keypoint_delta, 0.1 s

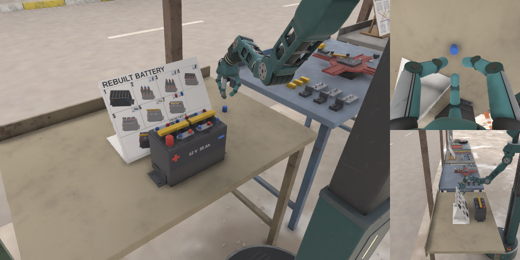R 143 567 1098, 0 100 -1, 62 -1 -79, 31, tips 0 -24 152, 20 12 152, -21 12 152. Base. Camera 664, 0 57 82, 100 -1 0

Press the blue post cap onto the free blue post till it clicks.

R501503505498500505503500497t500500500i500500500m500500500 B500500500
